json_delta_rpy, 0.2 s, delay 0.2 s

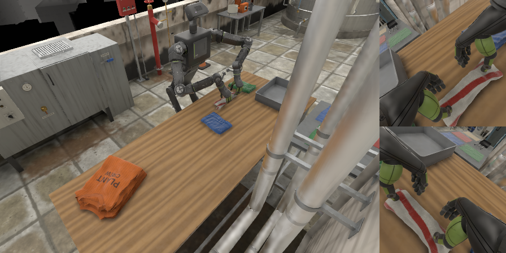R 444 -62 74, -27 14 -95, 94 27 -23, 44, tips 15 18 124, 21 76 125, 4 76 125, -13 77 122, -28 79 109. L 437 62 77, -26 -15 -95, -94 26 22, 44, tips 15 -17 124, 21 -77 125, 4 -76 125, -13 -77 122, -28 -79 109. Base. Camera 1288 -1254 1113, -54 49 -68, 70 71 -4

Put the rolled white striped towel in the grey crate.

{"right": {"position": {"x": 1.6, "y": -0.2, "z": -7.8}, "rotation": {"roll": 0.0, "pitch": 2.4, "yaw": 0.0}, "grip": 0.41, "thumb": {"thumb_x": 0.1, "thumb_y": 2.0, "thumb_z": 0.0}, "index": {"index_x": 0.0, "index_y": -1.1, "index_z": 0.0}, "ring": {"ring_x": 0.0, "ring_y": -1.4, "ring_z": 0.0}, "little": {"little_x": -0.1, "little_y": -1.2, "little_z": 0.0}}, "left": {"position": {"x": 3.6, "y": 0.3, "z": -7.7}, "rotation": {"roll": 0.1, "pitch": 1.8, "yaw": 0.0}, "grip": 0.40, "thumb": {"thumb_x": 0.5, "thumb_y": -2.1, "thumb_z": 0.0}, "index": {"index_x": 0.1, "index_y": 1.7, "index_z": 0.0}, "middle": {"middle_x": 0.0, "middle_y": 1.3, "middle_z": 0.1}, "ring": {"ring_x": 0.0, "ring_y": 1.6, "ring_z": 0.0}, "little": {"little_x": 0.0, "little_y": 0.9, "little_z": 0.0}}}
